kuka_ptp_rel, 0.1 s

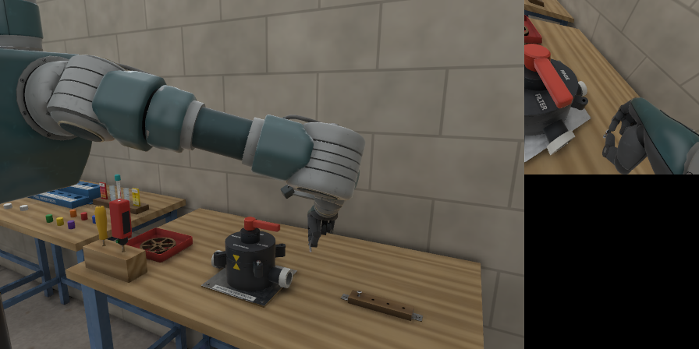R joints 57 64 -80 83 93 -33 -15, 567 -303 117, -5 9 -99, 89 45 0, 0, tips 18 34 107, 19 54 109, 7 44 67, -10 41 59, -22 41 54. Torso joints 842. Base. Camera -272 -641 538, 84 49 -24, 50 -86 -1

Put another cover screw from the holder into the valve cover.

PTP_REL {A1 0.66, A2 -1.71, A3 0.55, A4 0.16, A5 0.59, A6 -2.04, A7 -2.43}
GRIP(0.5)
